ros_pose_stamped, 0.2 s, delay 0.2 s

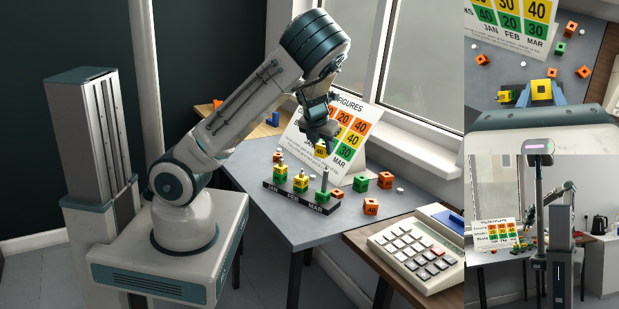R 360 414 946, 21 42 -88, 88 -48 -1, 35. Base. Camera 342 -651 1414, -22 87 -43, 97 25 0
pose: {position: {x: 0.3603, y: 0.4136, z: 0.9464}, orientation: {x: -0.835, y: -0.494, z: -0.205, w: 0.130}}
gripper: {position: 0.0353}
base: {forward: 0.0000, left: 0.0000, turn_left: 0.000}

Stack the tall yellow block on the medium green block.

pose: {position: {x: 0.3783, y: 0.3802, z: 0.9492}, orientation: {x: -0.837, y: -0.490, z: -0.204, w: 0.129}}
gripper: {position: 0.0254}
